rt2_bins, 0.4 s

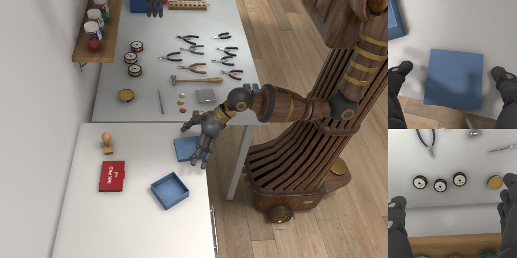R 699 -238 1115, 0 0 -100, 0 100 0, 126, tips 0 -75 145, 23 74 147, 0 74 147, -23 74 147. L 583 319 912, 64 12 -76, 18 -98 0, 109, tips 0 65 145, 23 -102 130, 0 -62 147, -23 -102 130. Camera 670 1008 1782, -9 -65 -75, -100 7 7

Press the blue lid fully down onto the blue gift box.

0 128 128 128 128 128 128 0 128 128 128 128 128 128 128 128 128 128 128 128 126 126 104 128 130 124 74 128 120 127 128 128 127 128 136 127 128 128 127
